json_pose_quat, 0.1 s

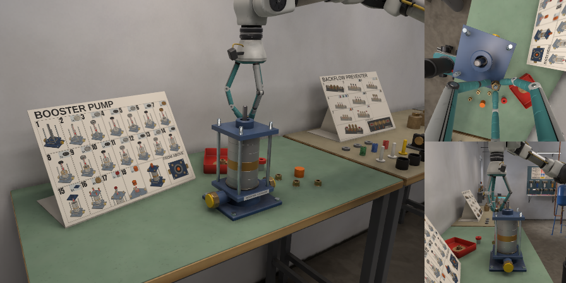R 531 158 232, 0 0 -100, 96 -28 0, 25, tips 0 -19 198, 17 10 199, -16 10 199. Camera -149 811 458, 75 -58 -31, -61 -79 1
{"arm": {"position": [0.531, 0.158, 0.232], "rotation": [0.000, 0.801, 0.599, 0.000], "gripper": 0.025, "thumb": [0.000, -0.019, 0.198], "index": [0.017, 0.010, 0.199], "middle": [-0.016, 0.010, 0.199]}}

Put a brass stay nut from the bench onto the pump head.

{"arm": {"position": [0.530, 0.156, 0.253], "rotation": [0.000, 0.779, 0.627, 0.000], "gripper": 0.029, "thumb": [0.000, -0.021, 0.199], "index": [0.018, 0.010, 0.199], "middle": [-0.018, 0.011, 0.200]}}
